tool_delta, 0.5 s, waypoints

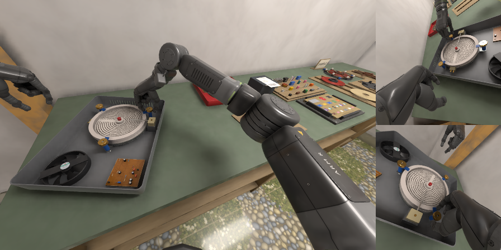R -136 316 398, 0 100 0, -99 0 12, 19, tips 15 24 124, 15 70 126, 6 44 74, -10 40 67, -21 39 59. L -450 254 321, 0 100 0, -72 0 -69, 21, tips 15 -21 125, 15 -72 126, 6 -43 74, -10 -40 66, -22 -39 60. Base. Head -12 28. Camera 386, 4 70 71, 100 -6 0

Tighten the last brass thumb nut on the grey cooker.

R497500500500500499499t500500500i500500500m500499500r500501499l500500500 L500500500500500500501t500500500i500500500m500500500r500500499l500500500 B500500500
